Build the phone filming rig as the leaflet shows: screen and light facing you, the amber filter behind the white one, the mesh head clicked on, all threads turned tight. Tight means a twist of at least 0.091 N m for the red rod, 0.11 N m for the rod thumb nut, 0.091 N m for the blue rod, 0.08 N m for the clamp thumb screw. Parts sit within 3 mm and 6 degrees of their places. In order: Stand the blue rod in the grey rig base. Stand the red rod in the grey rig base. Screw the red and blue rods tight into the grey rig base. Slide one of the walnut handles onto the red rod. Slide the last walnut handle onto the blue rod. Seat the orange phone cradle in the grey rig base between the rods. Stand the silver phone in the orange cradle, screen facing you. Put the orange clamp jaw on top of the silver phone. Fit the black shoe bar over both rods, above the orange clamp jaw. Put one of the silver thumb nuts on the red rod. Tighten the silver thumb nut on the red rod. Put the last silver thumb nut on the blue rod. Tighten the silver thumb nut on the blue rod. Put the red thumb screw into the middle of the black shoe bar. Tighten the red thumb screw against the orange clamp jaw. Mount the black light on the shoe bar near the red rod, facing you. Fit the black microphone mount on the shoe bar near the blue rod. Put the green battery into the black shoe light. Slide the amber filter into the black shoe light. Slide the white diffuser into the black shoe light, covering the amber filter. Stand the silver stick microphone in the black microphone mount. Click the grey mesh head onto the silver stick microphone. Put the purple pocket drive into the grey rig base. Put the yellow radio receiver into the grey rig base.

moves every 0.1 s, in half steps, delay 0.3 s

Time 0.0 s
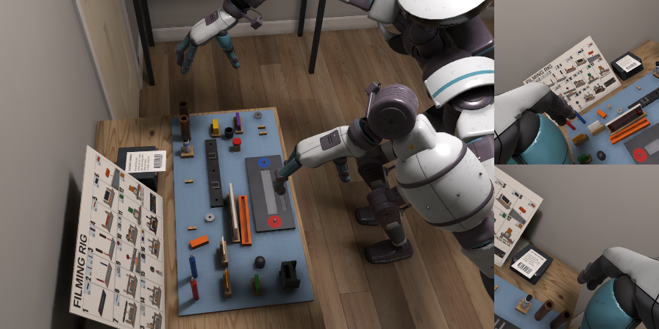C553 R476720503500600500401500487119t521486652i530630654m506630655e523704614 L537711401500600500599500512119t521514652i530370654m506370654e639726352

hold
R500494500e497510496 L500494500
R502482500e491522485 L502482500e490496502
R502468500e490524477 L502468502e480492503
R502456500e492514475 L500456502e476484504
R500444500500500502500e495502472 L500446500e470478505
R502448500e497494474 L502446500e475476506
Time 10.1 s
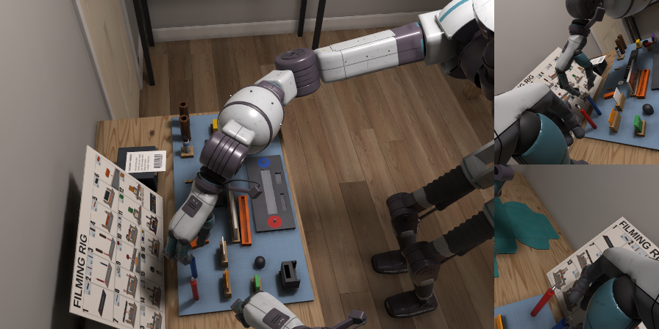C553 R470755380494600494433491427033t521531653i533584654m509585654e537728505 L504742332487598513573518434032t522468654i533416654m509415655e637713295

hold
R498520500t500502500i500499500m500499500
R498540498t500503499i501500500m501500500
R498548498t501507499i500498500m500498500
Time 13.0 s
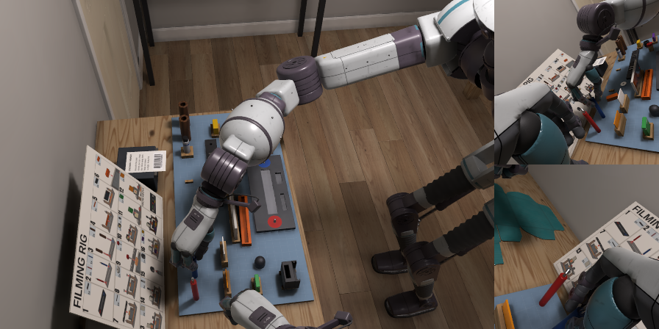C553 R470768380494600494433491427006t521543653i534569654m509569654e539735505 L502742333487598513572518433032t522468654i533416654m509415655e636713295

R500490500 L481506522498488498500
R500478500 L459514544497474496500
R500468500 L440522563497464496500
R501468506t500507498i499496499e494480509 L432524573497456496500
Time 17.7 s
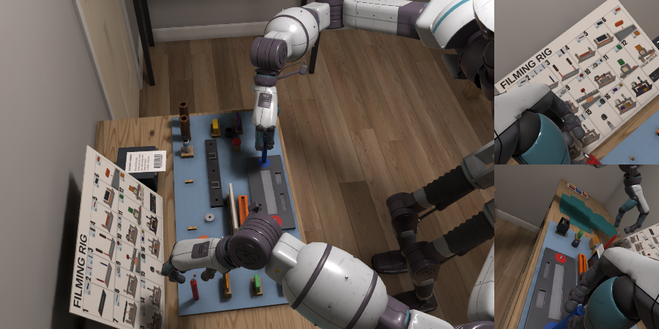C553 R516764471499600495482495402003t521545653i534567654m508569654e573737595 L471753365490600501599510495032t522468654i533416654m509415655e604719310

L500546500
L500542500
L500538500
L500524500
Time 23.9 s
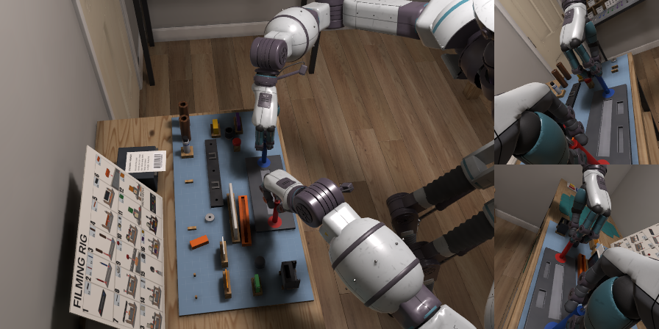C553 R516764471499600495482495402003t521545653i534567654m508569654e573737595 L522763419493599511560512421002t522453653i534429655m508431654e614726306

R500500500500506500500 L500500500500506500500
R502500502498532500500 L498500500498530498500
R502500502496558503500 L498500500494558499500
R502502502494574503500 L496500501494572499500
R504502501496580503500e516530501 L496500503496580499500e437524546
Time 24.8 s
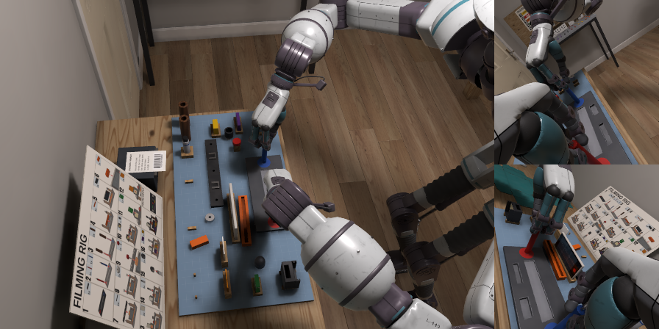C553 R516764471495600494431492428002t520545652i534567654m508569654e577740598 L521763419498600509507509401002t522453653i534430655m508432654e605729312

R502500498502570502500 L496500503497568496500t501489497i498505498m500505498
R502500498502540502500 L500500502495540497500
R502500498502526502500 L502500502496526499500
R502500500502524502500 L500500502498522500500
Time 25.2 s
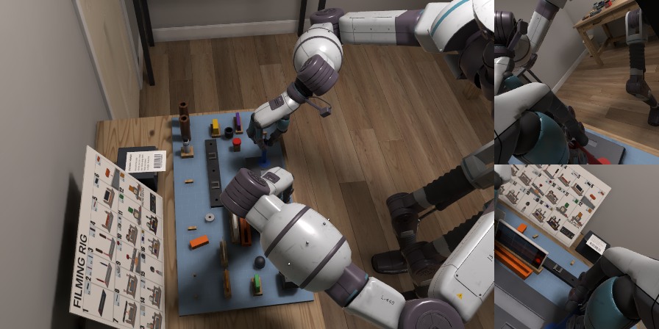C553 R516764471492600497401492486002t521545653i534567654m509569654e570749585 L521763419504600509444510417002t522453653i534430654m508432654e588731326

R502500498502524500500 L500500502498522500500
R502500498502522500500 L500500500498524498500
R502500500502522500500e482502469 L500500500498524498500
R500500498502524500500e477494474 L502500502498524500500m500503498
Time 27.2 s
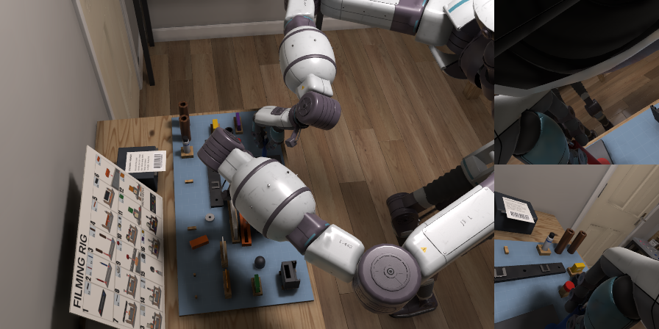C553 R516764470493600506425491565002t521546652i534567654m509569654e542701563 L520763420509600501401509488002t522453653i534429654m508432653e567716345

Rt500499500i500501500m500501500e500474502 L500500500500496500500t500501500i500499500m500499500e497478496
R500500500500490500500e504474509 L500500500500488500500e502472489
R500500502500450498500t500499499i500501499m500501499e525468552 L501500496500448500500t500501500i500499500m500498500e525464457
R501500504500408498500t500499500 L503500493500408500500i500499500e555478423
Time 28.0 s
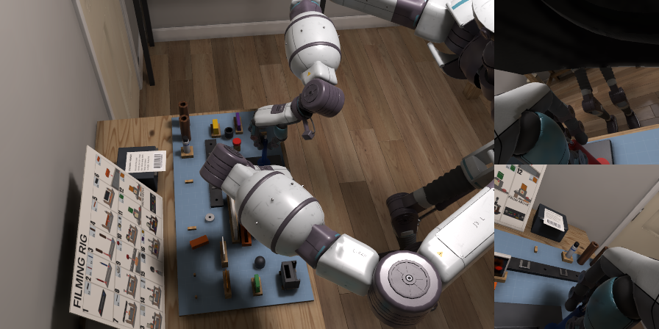C553 R516765471492600504404492525007t521543653i534570654m509571654e547693572 L520764419507600503417508445007t522456653i534427655m508430654e572708336

R499498504496412499500t501501501 L503498495504414501500i500501500m501500501
R499498504496424499500e552484554 L506498499504424501500e573486442
R497498505496436499500 L504498499502436502500m500501500
R494498503496444499500 L502498500502442502500
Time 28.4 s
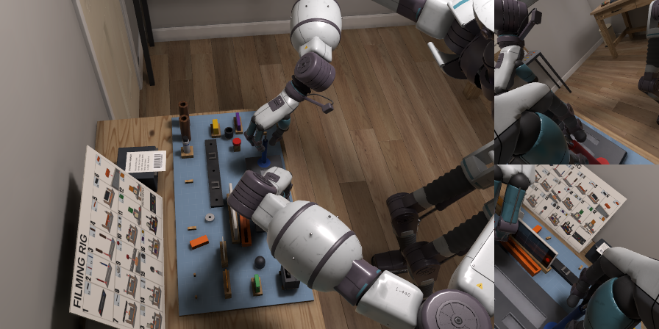C553 R516765471492600499410492457019t521538653i533577654m509578654e563693595 L521763419503600507472507404017t522460653i534423655m509422654e589710319

R494500503496446499500 L502500500502444502500
R496500503498446498500 L502500500502446502500
R496498501498448498500e497486494 L504498501500448502500e535474478
R496498501498450498500e490506492 L504500501500448502500e527466483
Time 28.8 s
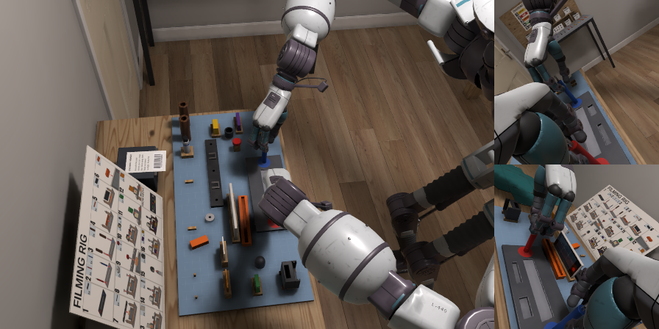C553 R516765472494600494439492421018t521539653i533577654m508577654e570690602 L521764419500600508518508402016t522460653i534423655m509423655e601707310

R494500501500450498500e489540494 L502498502500448502500
R496504501500448498500 L503500504500448502500e515484491
R496502501500444498500e478548481 L503500504500446502500
R498498498500442498500 L502498502500442502500
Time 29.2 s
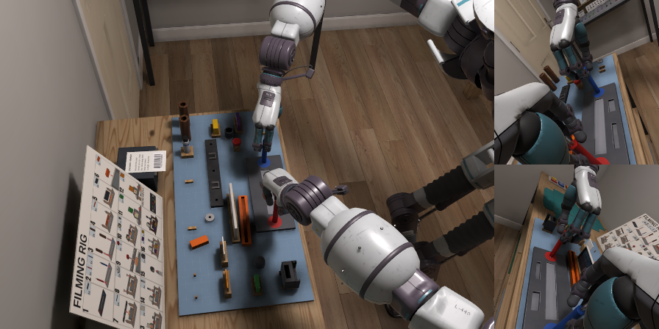C553 R516764472497600492473491404018t521539654i533577654m508577654e570688602 L522763419496600507554508416016t522460653i534423655m509423655e608701305

R500502498500440498500 L502502502500440502500
R495498497500438498500e457518451 L501498504498438502500
R495500497502428498500 L501500504498430502500
R495502497502418498500 L499500504498418502500e438516539
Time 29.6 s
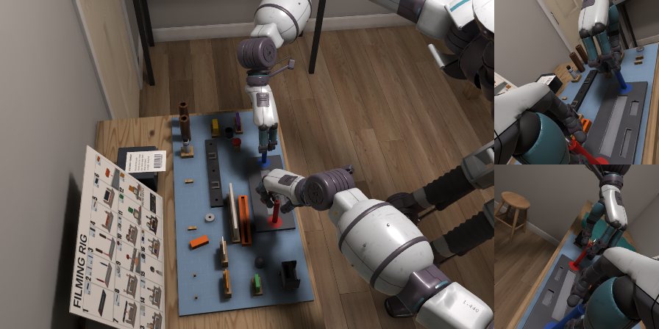C553 R516765472500600491513491401018t522539654i533577654m508577654e566698599 L522764419494600505582508444017t522460653i534423655m509423655e610700304

R497502496502410498500 L499502504498410500500
R497500494504402499500e433504394 L497498507496402501500e392514578
R497502494504396499500t500502500e433496386 L497500507496396501500t500499500i500502500m500502500
R497500494504410499500t500506500i500497501m501496501 L499498506494410501500t500495500i500505500m500505500
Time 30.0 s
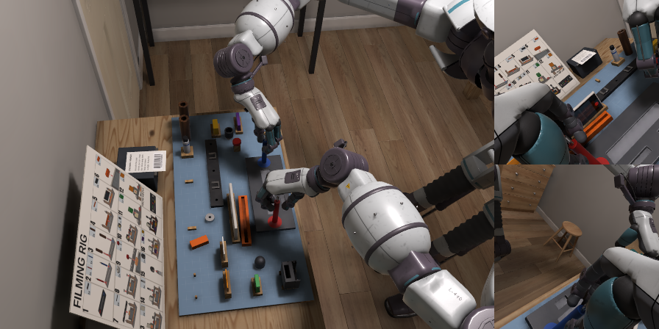C553 R515765472505600492562491422018t522539654i533577654m508577654e556702587 L522764420492600502599508494017t522460653i534423655m509423655e603704309

R499498496504432499500 L499500506494432499500i500505500m500505500
R501498496504444499500t500506500i500495500m500495500e473492438 L501498506496444499500t499495500i500506500m500506500e442512565
R501498496504446499500t500505500i500493500m500494500 L501500504496446499500t499500500i500506500m500506500e445466558
R501498496504456501500t500500499i500494500m500494500 L498500502496456499500t500499499i500501499m500502499e453430547
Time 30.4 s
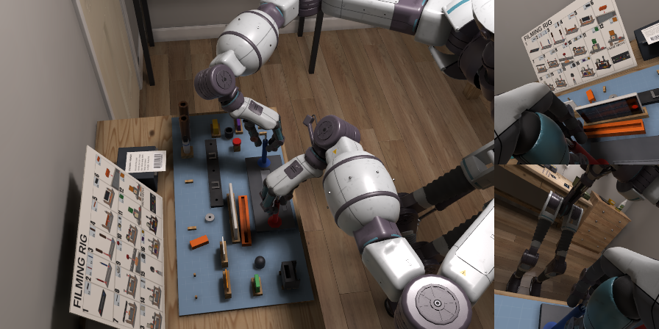C553 R514765471509600496597491478013t522543654i533576655m509576655e544703567 L522764420492600497582508557011t522458653i534426655m509426655e583708325

Rt500503499i500499499m500499499e490484477 Lt501495498i499502498m499503497e473438529
Rt500508497i499498498m499499498e497478492 L500498502498496498500t502489497i499503498m499504497e490460512
R500500500502502500500t500513497i499496498m499498498e500478498 Le496470503
R500500502500524500500t501514496i499495498m500495498e507486519 L502498500500524500500t501493498i499503499e513468483
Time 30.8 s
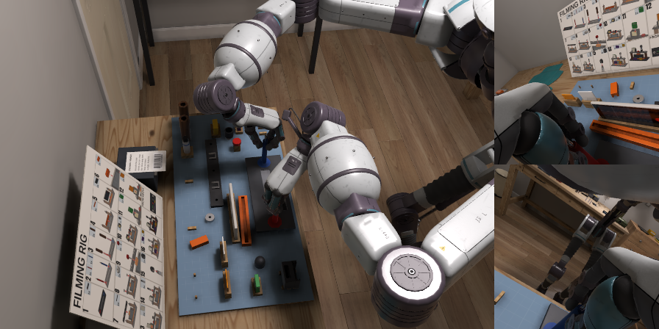C553 R515764471509600500599491511006t522544654i534571656m509570655e540701557 L522764421494600493558509581006t521456653i534430655m509429655e572703336

R501498504500570500500 L502498498500570500500
R503498506500602500500i499494498m500496498 L503498495502602500500
R505498505498608500500 L505496495502608500500t501492498
R505498503498604500500e560506609 L503496493502604502500t500490497i499504499
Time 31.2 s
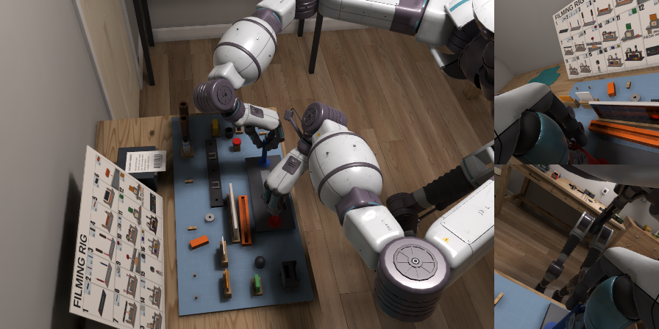C553 R514765471509600500600491498004t521547653i534571655m509570654e540697557 L522764421494600493568509573004t522454653i534430654m509430654e572695336

R505498503496596499500 L501498494502596502500m500504498
R505498503496590499500e563492594 L501496494504590501500e596494434
R505498503496584501500 L499498494504584501500
R504498501496572501500e552482564 L499498496504572501500
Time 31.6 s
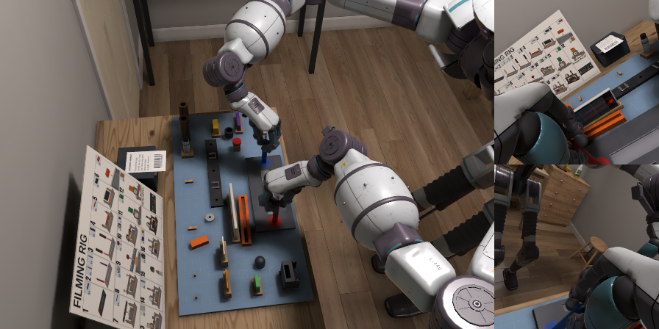C553 R515765472506600496571493430003t521547653i534571654m509570654e550700577 L522764420492600498600508506003t522454653i533430654m508430654e591693317

R504498499496562501500 L499498496504562499500
R504498499496558501500 L497498496504558499500e521474490
R504498499496556501500e527488524 L498498498504556499500e506452501
R504498499498554500500e527470528 L498498498504552499500e494446509
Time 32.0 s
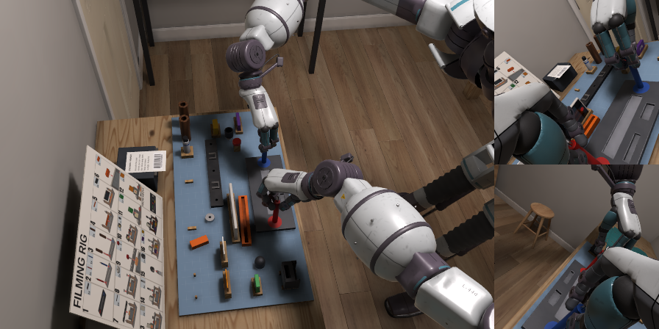C553 R515765472502600493523493403003t521547653i534571654m509570654e561697593 L522764419492600502587508452003t522454653i533430654m509430654e606691307

R504498499498550502500 L498496498502548500500
R504498497498548502500 L496496499502548500500
R502498498498548502500e511468506 L496498499500548500500t499491497
R502498498498548500500 L496498499500548498500
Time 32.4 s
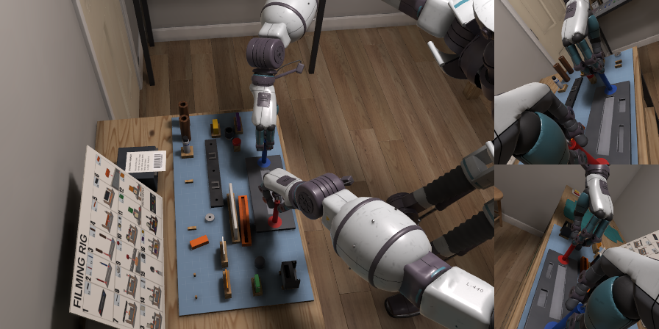C553 R516765472499600492483492402003t521547653i534571654m509570654e568692600 L522764419494600506562508422003t522454653i533430654m509430654e608683307

R504498497500550500500 L496496499500550498500
R501498496500552502500e496504499 L496496499502552500500e469530518
R501498496500554502500 L496498501502554500500
R501498496500554502500 L496496501500554500500
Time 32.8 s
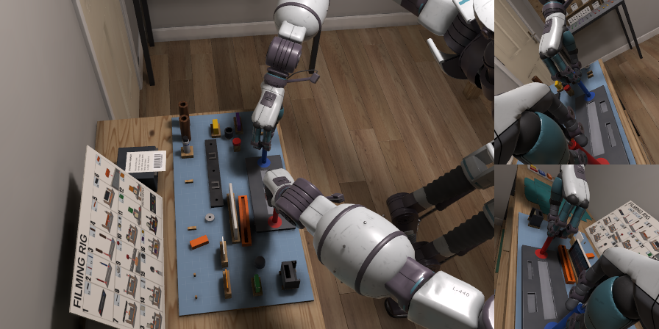C553 R516765472497600493450492414003t521547653i534571654m509570654e571686602 L522764419497600508531508405003t522454653i533430654m509430654e605687308

R501498496500560502500t503512496m500497499e473516476 L496498501498560498500e446520538
R501498496500574502500 L496498501498574498500t497491497
R499498494500586502500e440508434 L494498501498586498500e420514565
R499498492500596502500 L494498503498596498500e411506581
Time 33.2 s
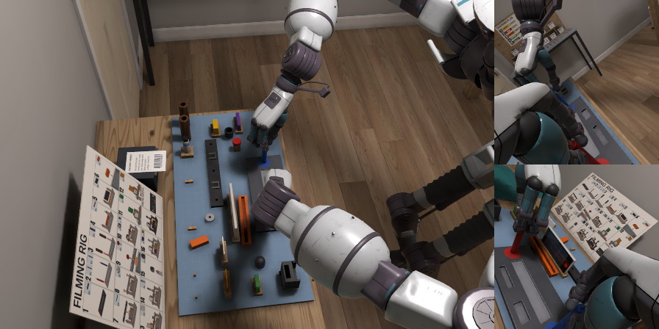C553 R516765472494600495421492439003t521547653i534570654m509570654e569688601 L521764419500600509492509401003t522454653i533430654m509430654e598693312

R499498492502604502500 L495498505498604498500
R497498492504610501500e411512365 L495498505498610498500e410498599
R497498492504616501500e418520356 L495498507496616501500e416488602
R497498494504594501500e441520386 L497498507496594501500
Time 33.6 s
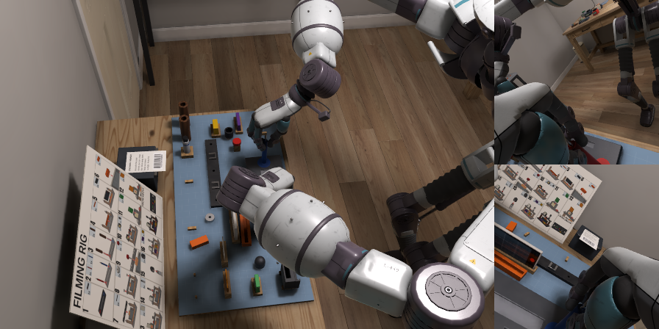C553 R517765471492600498400492499003t521547653i534571654m509570654e558690589 L521764419505600508434509425003t521454653i533430654m509430654e583696324

R499498496506548501500 L499498504494548499500
L500498502494514499500
L500498502
hold
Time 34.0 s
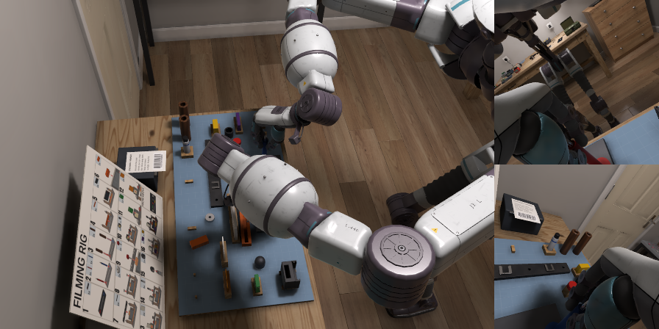C553 R516765470493600504423492564003t521546653i534570654m509570654e543694565 L520764420509600504401509486003t521454652i533430654m509430654e567696342

R498498500t504512497i498494498
Rt503509497i499496498m500498499 Lt498493498m500503499
Rt501503499i500499499m500499499 L500498500498498500500t499498500i500501500m500501500
R500498500500498500500t500500499i501500500m500501500e500482500 L500498498t500501500i500499500m500499500
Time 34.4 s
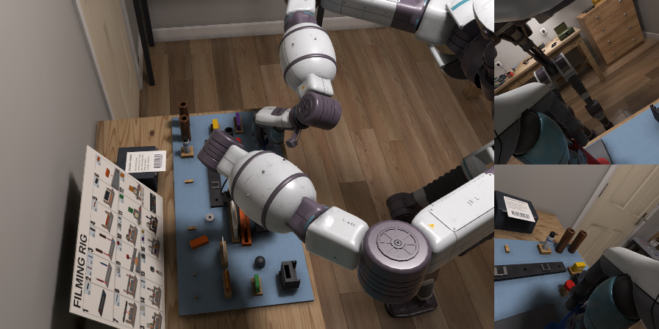C553 R516765470493600506424491565003t521547653i534571654m509570654e542695562 L520764420509600502401509488003t521454652i533430654m509430654e566696344

Rt500499500i500501500e500472500 L500498498498496500500
R500498502500490500500m500501500e505468505 L502500498498490500500i500499500
R500498502500456500500t500499500i499501500m500502500e521470541 L501500496500458500500t500501500i500499500m500499500
R501498504500422500500t500498500i500503500m500504500 L501500496500422500500t500503500i500497500m500497500
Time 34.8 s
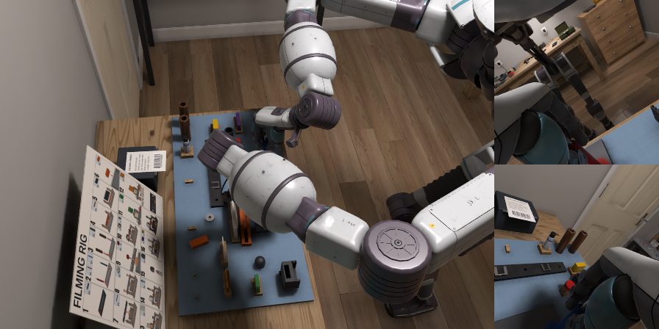C553 R516765470493600506424491564006t521545653i534571654m509571654e542693562 L520764420509600501401509487006t521455653i534429655m509428655e566695344

R503500506498402498500t500495499i500505500m500506500 L505500495500400500500t500504500i499496500m500496500e568510413
R501498506498394498500t500494499i500504500m500506500 L505498495500392500500i499496499m500496499
R501498508498394500500t500496500m500502500 L505498495502394502500i500498500m500498500e589496407
R501496506496402501500t500499500 L503498495502404502500t500501500
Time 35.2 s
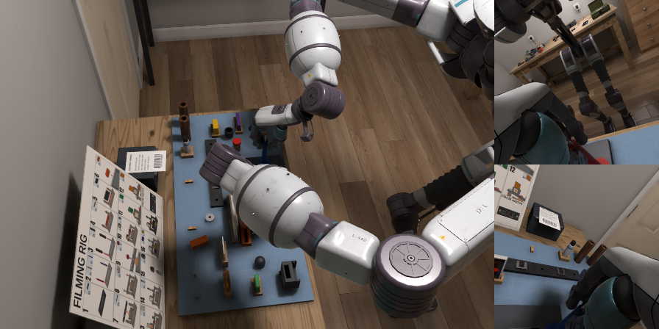C553 R516765470492600504405491531011t521543653i534574654m509574654e546688570 L520764419508600504413509451010t521457653i534426655m509426655e571696338

R501498506496410499500 L504498497502410502500t500501500e585486428
R497500507496422499500t501501500 L504500499504422501500
R497500505496436499500e537486538 L504498499504436501500e559484457
R496500503496446499500 L504500499504444501500
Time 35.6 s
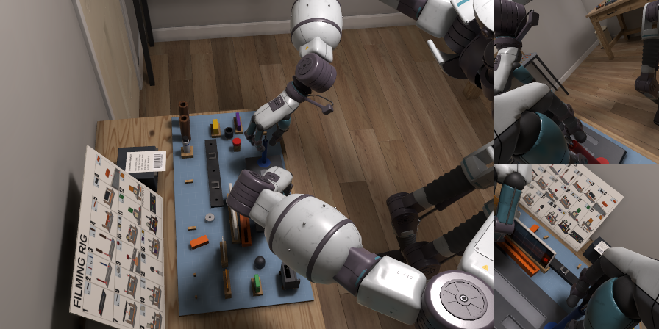C553 R517765471492600499409492460018t521539653i534577654m509577654e562687593 L521763419503600506468507405015t521459653i534423655m509423655e587695320

R496500503496448499500 L504500499502448502500t501501501e542470474
R496500503498448498500 L504500499500450502500
R496500503498450498500 L504498499500450502500
R496500501498454498500 L504502501500452502500
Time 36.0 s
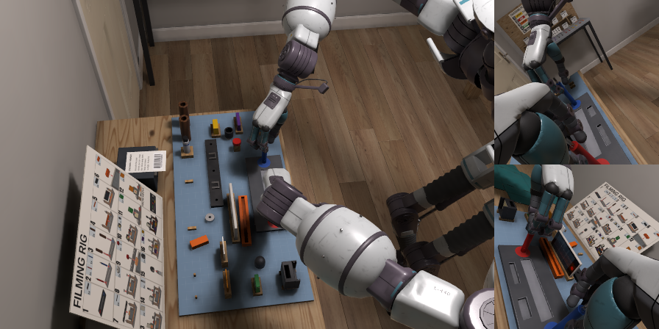C553 R516765472494600495436492423017t522539653i534577654m509577654e570684601 L521764419500600508515508401016t521460653i534424655m509423655e599691311

R496500499500454498500e491534497 L502502502500452502500e516458497
R498500498500452498500e489560498 L503500504500454500500
R498502502500452498500e487572496 L505500503500454500500e511498492
R496502503500450498500 L503498504500450500500e512538486
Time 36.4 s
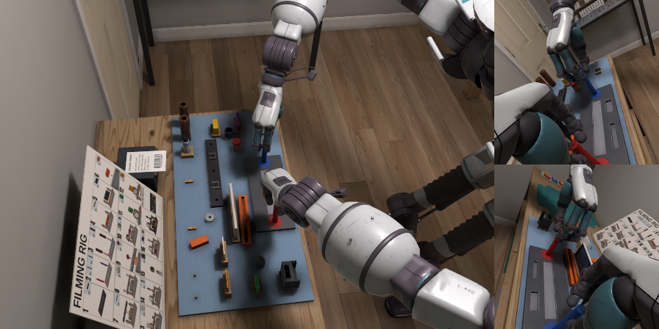C553 R516764472496600492467491406017t522539653i534577654m509577654e570682601 L522764419496600507548508413017t522461654i534424655m509423655e605684308

R500504498500446498500 L504504499498446500500
R497498494500444498500 L500498498498444502500
R498502498500442498500 L500502502498442502500
R496500501502434498500 L501500504498434502500e467518518
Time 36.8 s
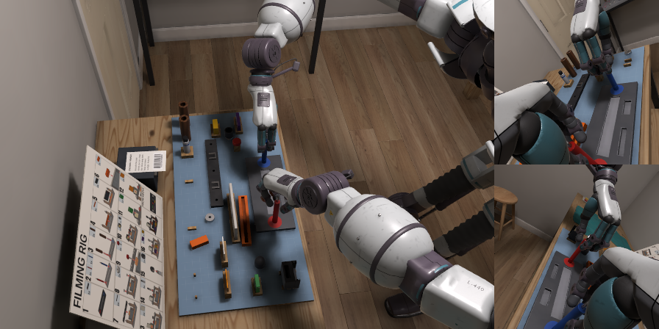C553 R515765472500600491503491400017t522539653i534577654m509577654e567694599 L522763420495600506576508435017t522461654i534424655m509423655e608683306

R498502500502422498500 L501500504498422502500
R497502496502414500500e438512413 L499500504498412502500e418508553
R495502495502404500500 L499502504498404500500
R495502495504396499500t500499500e433496386 L497500507496396499500t500498500i500501500m500501500e383504596
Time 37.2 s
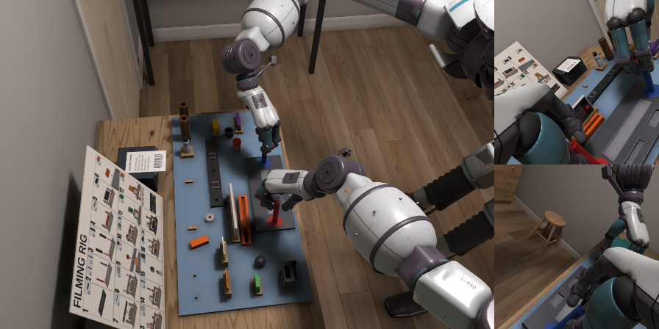C553 R515764472504600492547491412017t522539653i534577654m509577654e560700591 L522763420492600503597508475017t522461654i534424655m509423655e604688308

R499502494504388499500t500503500i500497500m500497500 L497502507496388499500t500494500i500505500m500504500e378510613
R499498494504384501500i500496500m500496500e444486380 L495500507494384499500t500494500i500505500m500505500
R501502496506416501500i500496500 L499500506493416497500t500494500i500506500m500505500
R499496496506464501500t500503500i500496500m500496500 L501498504493464497500t500499500i500506500m500505500e462494549
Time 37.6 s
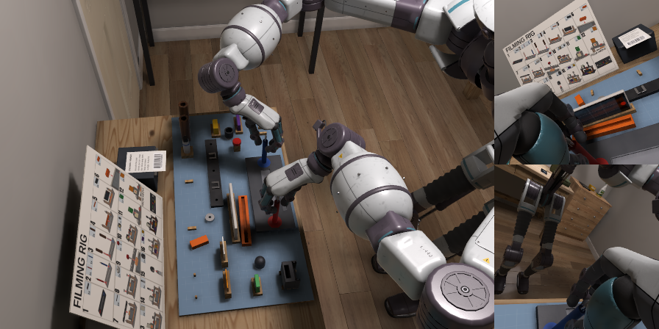C553 R515765471508600495593491464018t522539653i534577654m509577654e547702572 L522764420492600499589507545015t522460654i534424655m509424655e586690321

Rt500503500i500496500m500496500 Lt500500499i500506499m500501499e487476519
R502498500504504501500i500501500m500496500 L504498501496504499500t500496499i500501499m500502499e495470509
R500502502502532500500t499503500m500496500 L504500499498532500500t500491498i499501499m500503498e520472476
R499500504500570500500t500499500i500499500m500501500e526506565 L502500498500570500500t500488497i498505498m500506498
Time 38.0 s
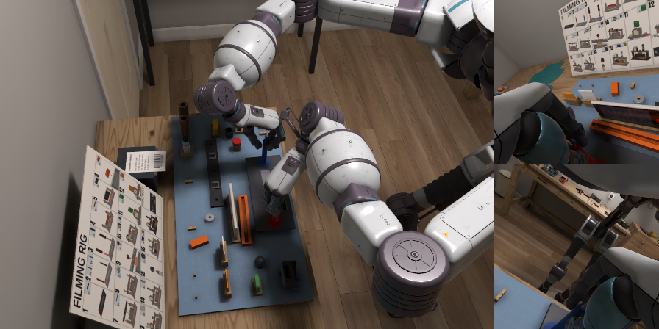C553 R514765471509600500599491511009t522543653i534572655m509572654e540701556 L521764421495600494558508581006t522456654i534431655m509428655e571692337

R501500506500594500500t500503499i499495499m500499499 L503500495500594500500t501487496i498507498m500507497e583496408
R503498506500604500500t501507498i499494499m500497498 L505498495500606500500
R503500506498606500500t501511497i499494498m500495498e563502615 L503498493502608500500e618506396
R503498506496600501500 L501498494504600501500
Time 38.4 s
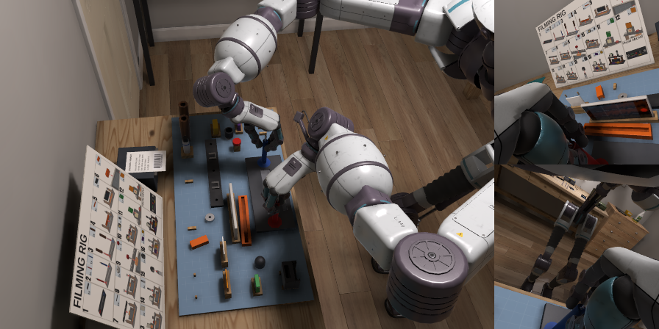C553 R515765471508600499597491478007t521544653i534572655m509570654e542701562 L522764421493600495581509558003t522454654i533432654m509429655e575686333

R503498506496592501500i499495498e566490596 L501498494504592501500e596496432
R503498504496584501500t502510497m499495498 L501498494504582501500
R502498502496570501500e552486564 L499498496504568501500
R504498501496558501500 L497498496504558499500
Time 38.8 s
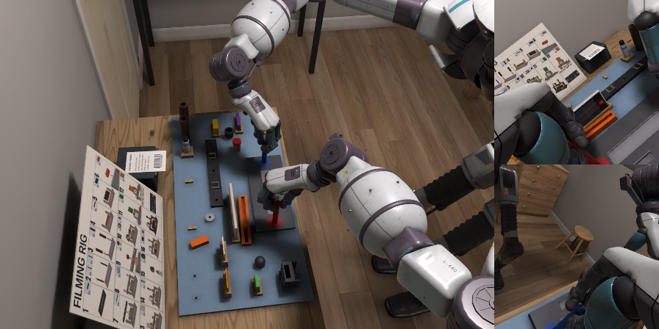C553 R515765472505600495558493419004t521545653i534570654m509569654e553701583 L522764420492600500599508488003t522454653i533432655m509429655e596687314

R502498502496552501500e536480540 L497500496502554500500
R502498502496550501500 L497498496502552500500e508474501
R504498501498550500500 L497498496502550500500
R504498499498548502500 L496498499502548500500
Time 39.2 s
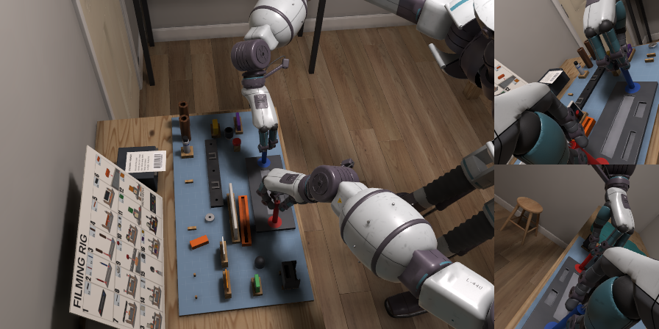C553 R515765472502600493513493401003t521545653i534570654m508568654e563698595 L522764419493600504582508443003t522454653i533432655m509429655e606684307

R504498499498548502500 L496498499502546500500e495532497
R504498499498548500500e514486510 L495498497502546500500e493560497
R504498497500546500500 L497498496502548500500
R504498497500548502500 L496500499500550500500
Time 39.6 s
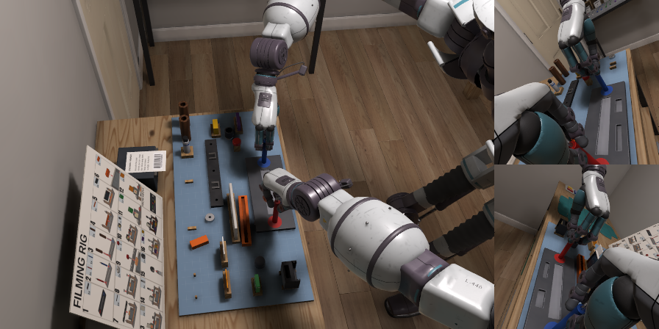C553 R516765472498600492478492403003t521546653i534570654m508568654e569692601 L522764419495600506557508418003t522454653i533432655m509429655e607680307

R504498499500554502500 L496498499500554500500
R504498497498556502500 L496498499500556500500
R502498498500558502500 L496498499502558498500
R502498498500562502500e475514476 L496498499500562498500e445518536
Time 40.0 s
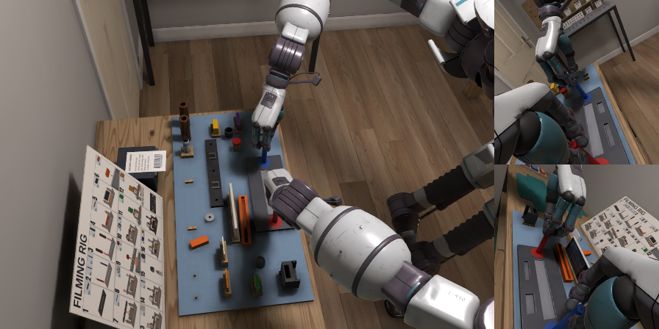C553 R516765472496600493445492417003t521546653i534570654m508568654e571690603 L522764419497600508525508404003t522454653i533432655m509429655e604691308

R501498496500574502500 L494500501500574498500
R501498496500586502500e440512437 L494498501498586500500e420512565
R501498494500596502500 L494500501498596498500t499488496e412506578
R501498494502602502500 L494500503498602498500e407500592
